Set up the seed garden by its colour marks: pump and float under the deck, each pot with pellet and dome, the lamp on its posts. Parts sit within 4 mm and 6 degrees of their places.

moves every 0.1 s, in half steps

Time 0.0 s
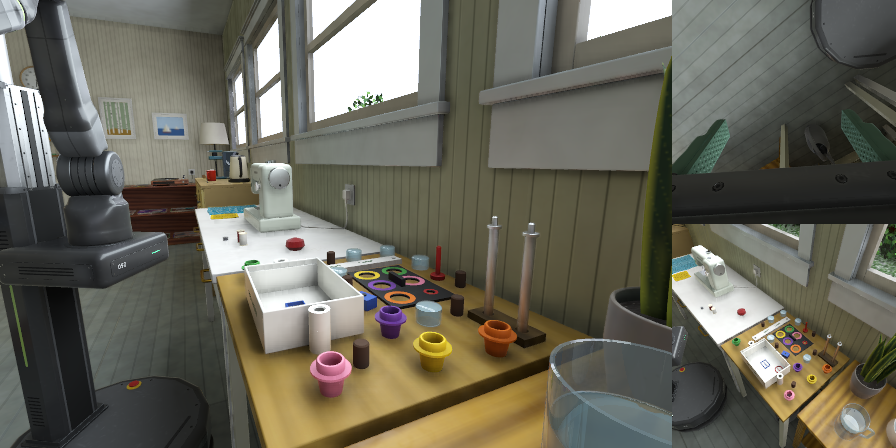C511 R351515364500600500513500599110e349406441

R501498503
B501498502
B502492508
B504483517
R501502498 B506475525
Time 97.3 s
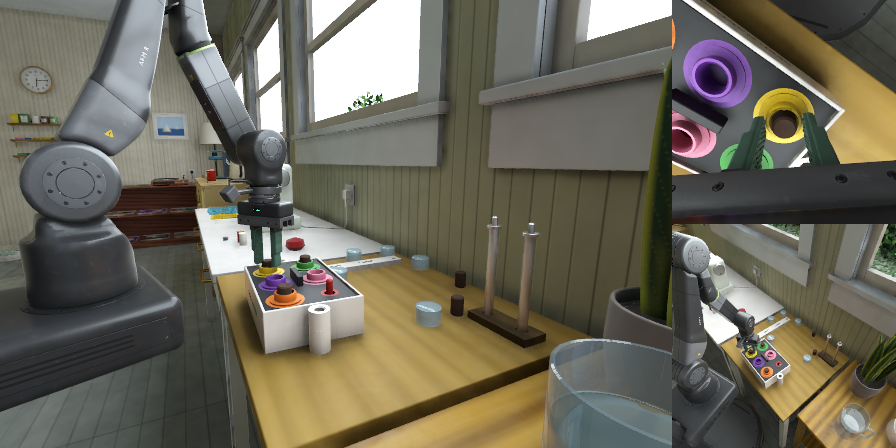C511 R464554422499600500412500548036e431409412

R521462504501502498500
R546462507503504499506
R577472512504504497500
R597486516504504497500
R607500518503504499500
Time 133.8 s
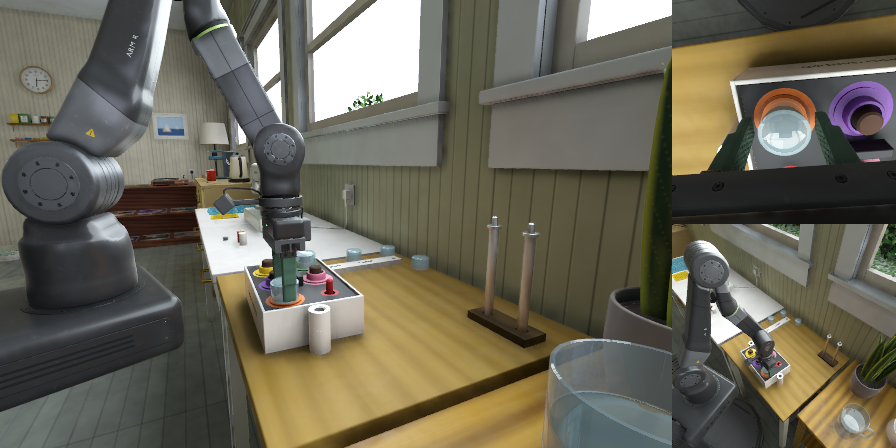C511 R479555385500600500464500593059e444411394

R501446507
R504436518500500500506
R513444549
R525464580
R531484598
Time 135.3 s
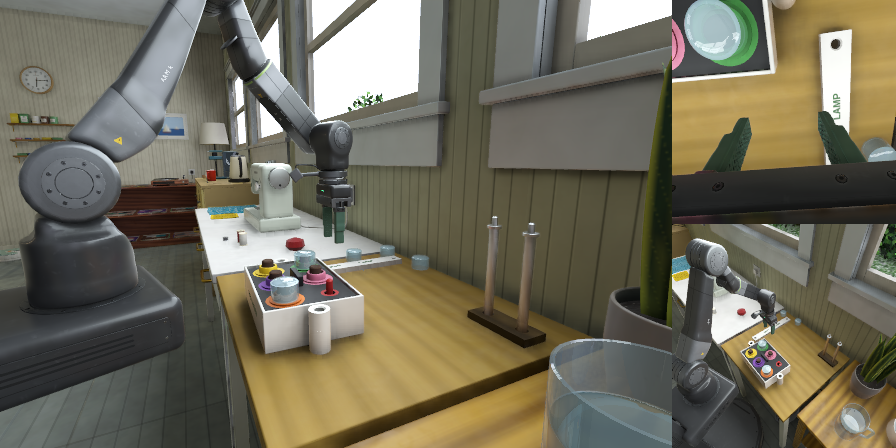C511 R500548452500600499464500593065e445420425

R531518603
R533518604
R533518604
R532518601
R529520598
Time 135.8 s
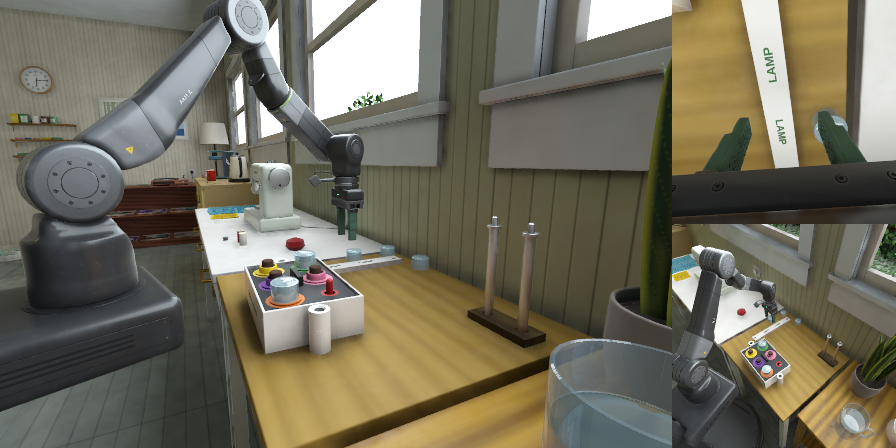C511 R508554480500600500464500593065e451434441

R525522584
R520522566
R512520542
R507516521
R503508508
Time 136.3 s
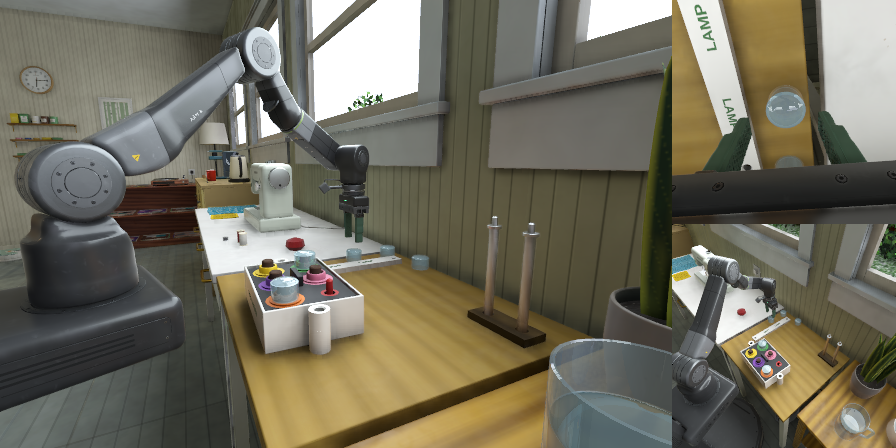C511 R513560496500600500464500593065e454445450

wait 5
R499498497
hold
hold
R499498497
hold
hold
R498508499
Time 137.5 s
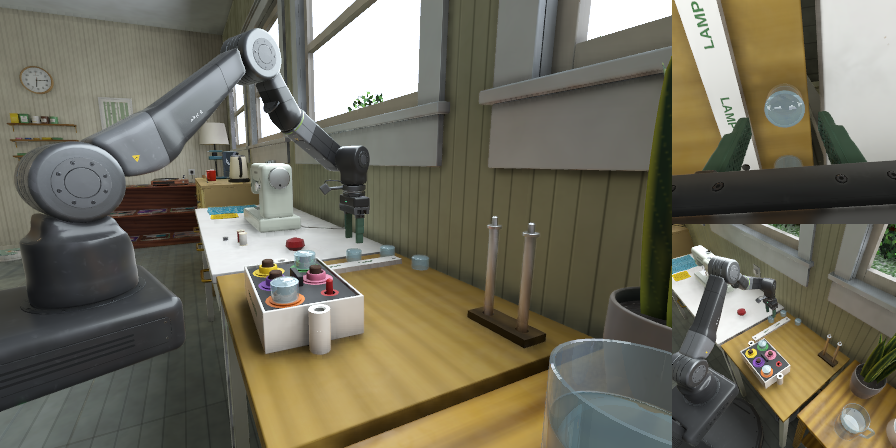C511 R513560496500600500464500593065e454446450

R498520499
R498536499
R498544499
R498542499
R499534497
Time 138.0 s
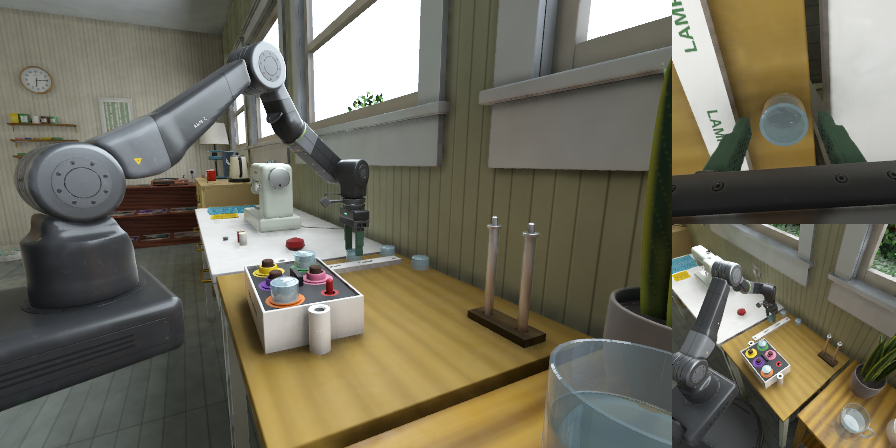C511 R513570496500600500464500593065e457451453

R499522497
R499512497
R498504499
hold
R500498500500500500478
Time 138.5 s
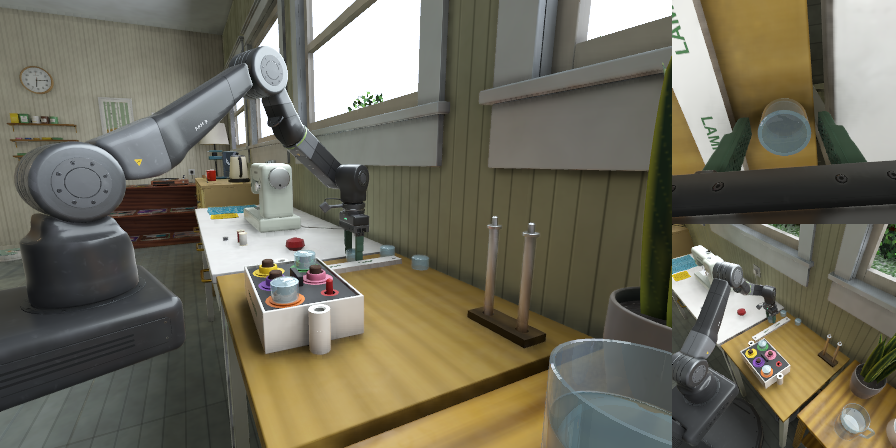C511 R513573496500600500464500593065e457453454

R500500500
hold
hold
R499498497
hold
hold
R498498499500500500496
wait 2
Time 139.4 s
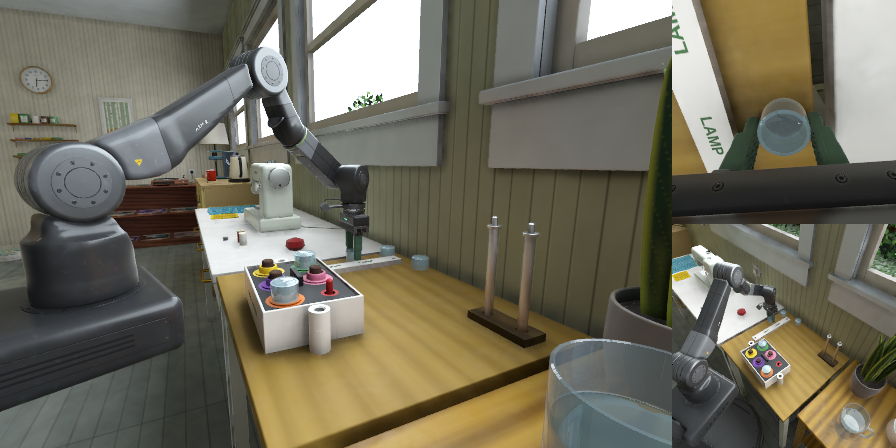C511 R513573496500600500464500593046e457453454

hold
R498486495
R494474490
R480460470
R466454447
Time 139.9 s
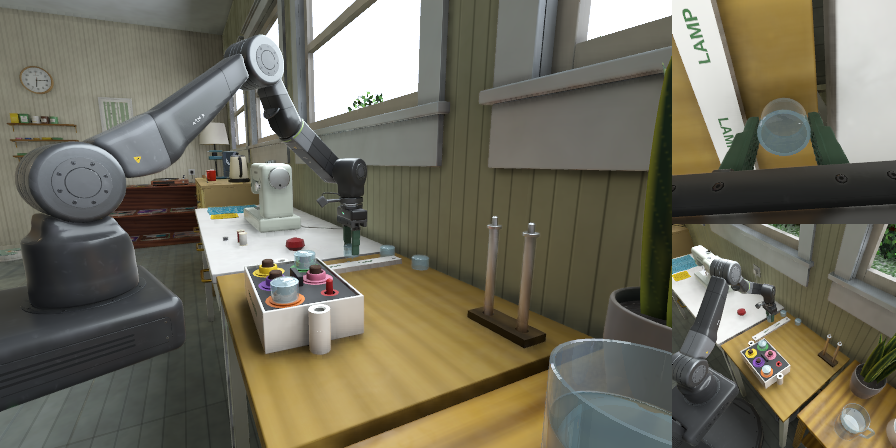C511 R510567492500600500464500593046e456448452

R455452430
R447456422
R446458417
R444460416
R444462416
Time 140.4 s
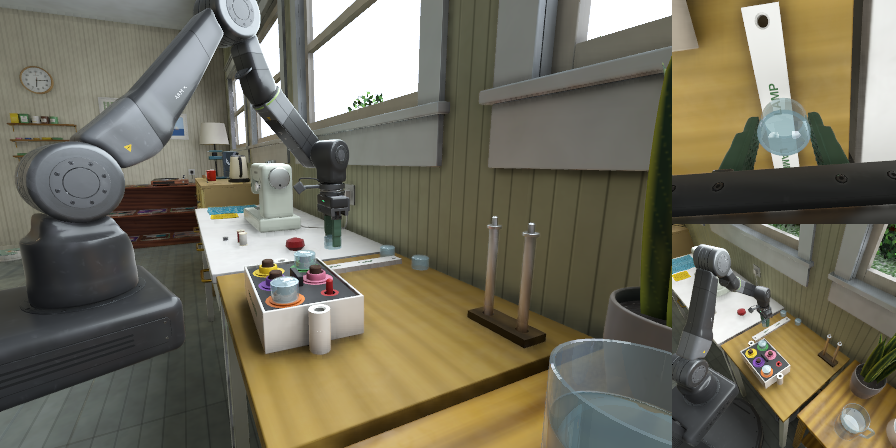C511 R496556471500600500464500593046e447429438

R444462416
R444462416
R444464416
R444464416
R446464417
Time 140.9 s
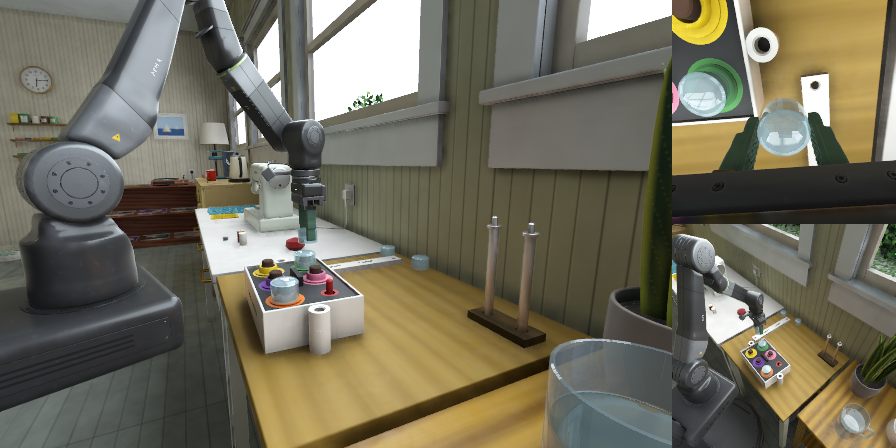C511 R482546448500600500464500593046e435414422

R444466416
R442472415
R444480416
R448490420
R458506436
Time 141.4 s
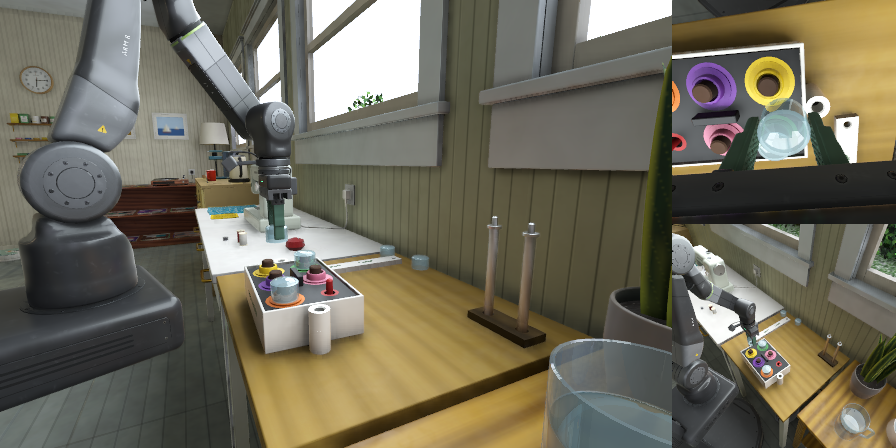C511 R468541426500600500464500593046e423405406

R469522455
R483526476
R494522490
hold
R500502500
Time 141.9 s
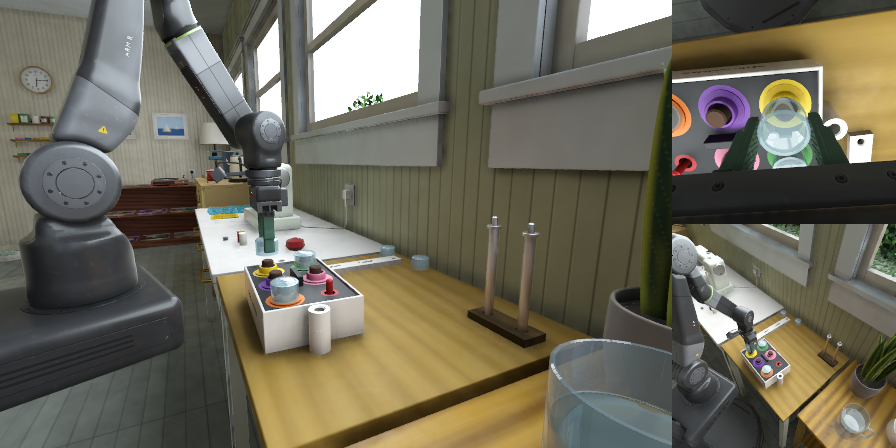C511 R465546422500600500464500593046e424406406

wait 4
R499500502
hold
hold
hold
R498506499
R498514499
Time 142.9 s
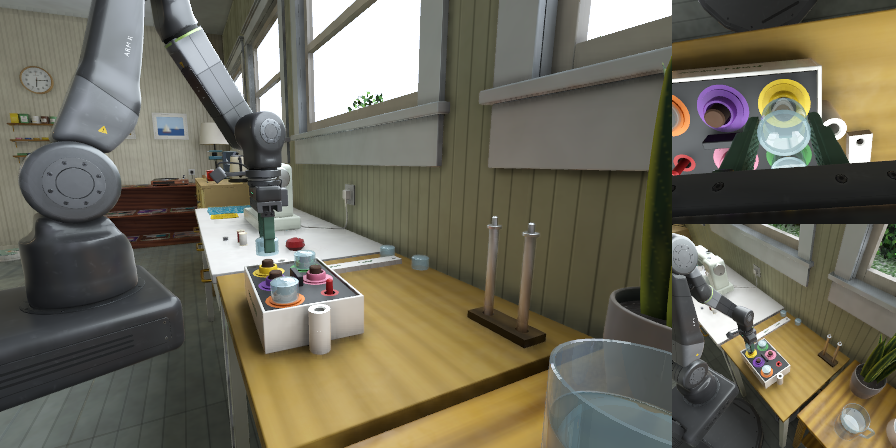C511 R464547422500600500464500593046e425406407

R500526500
R500532500
R498532499
R498526499
R498516499
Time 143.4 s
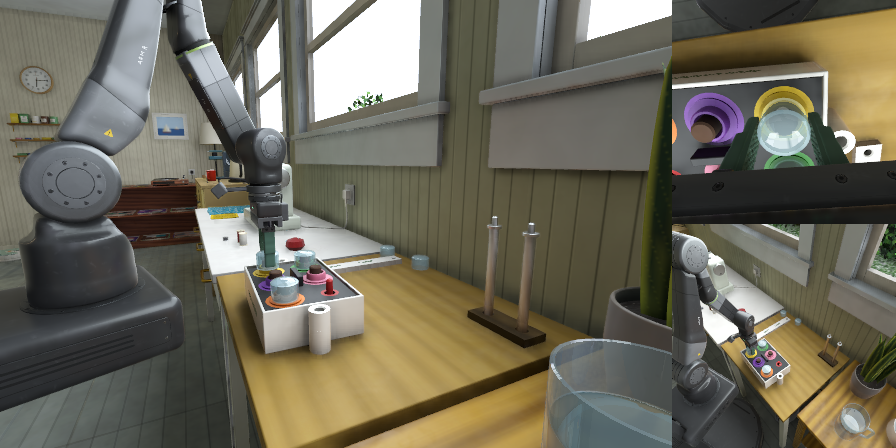C511 R464554422500600500464500593046e431410413

R500510500500500500513
hold
R500502500
hold
hold
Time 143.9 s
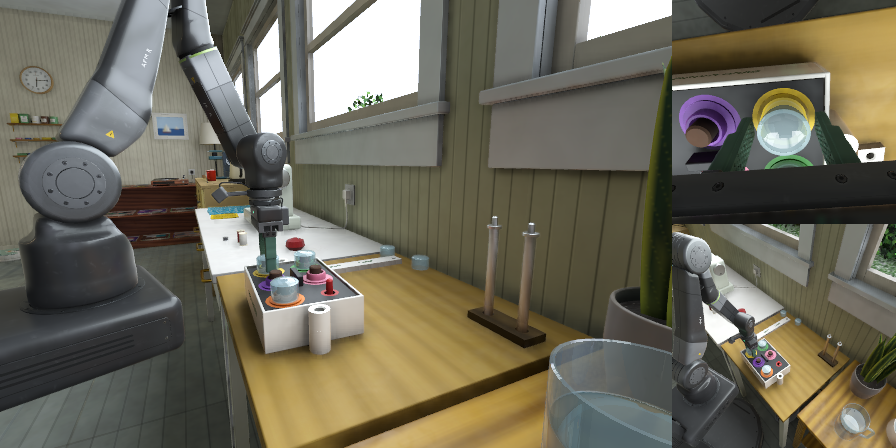C511 R465556422500600500464500593059e433411415

hold
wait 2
R498486499
R500472500
R503456504500498500500
R510448512500496500506
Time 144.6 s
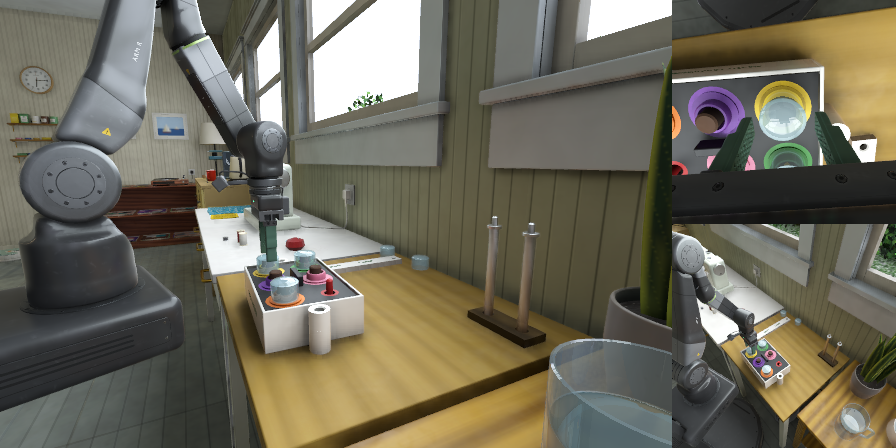C511 R465549423500600500463500593059e428408410

R530456533500492500500
R552474557500490500500
R566490574500488500500
R570500578500486500500
R570508578500486500500
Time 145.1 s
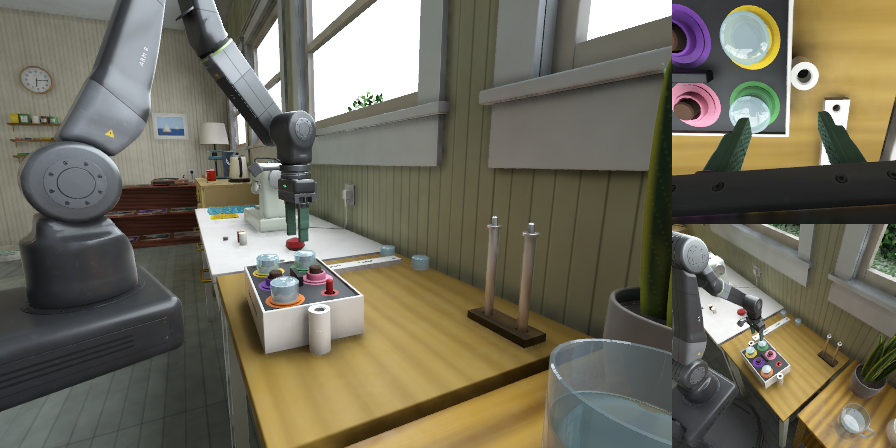C511 R480544440500600500453500588065e431410414

R570512578500486500500
R572512579501486498500
R572512579503486499500
R570514578502486501500
R571514576500486500500
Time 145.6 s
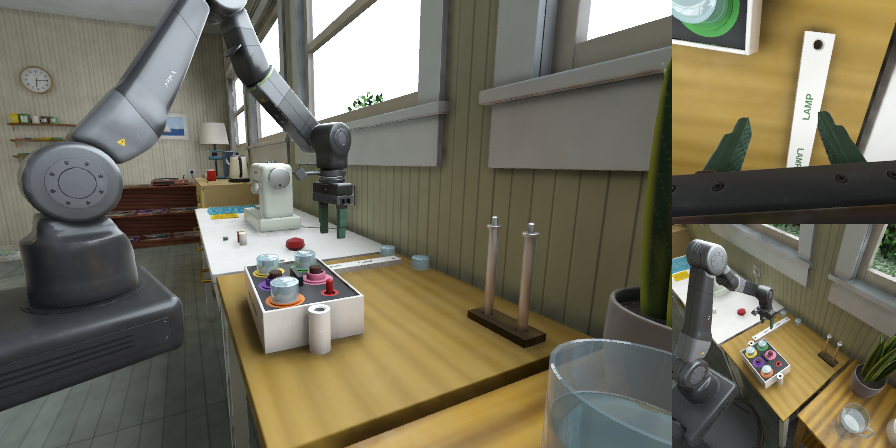C511 R500548461499600500442500581065e444421428

R570512578501486498500
R569512577501486498500
R569514577501486498500
R570514578501486498500
R570514578501486498500
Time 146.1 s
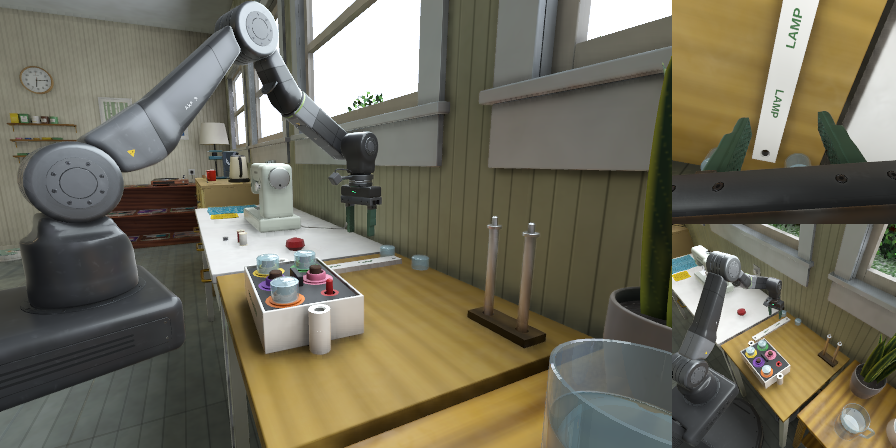C511 R517552481500600499433500574065e455437441

R571514576502486501500
R570516575502486501500
R569518573501488498500
R558518563501490498500
R545518549501490498500
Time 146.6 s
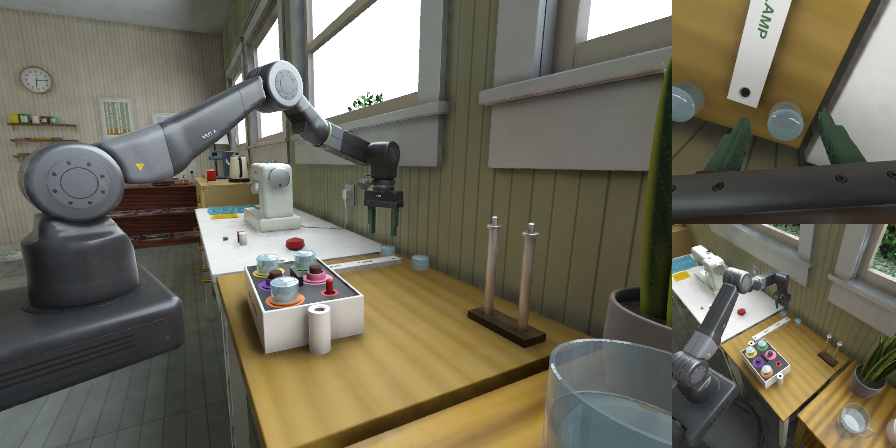C511 R536557502499600499424500565065e466461452

R529516532
R516514517503496499500
R506506505
hold
hold
hold
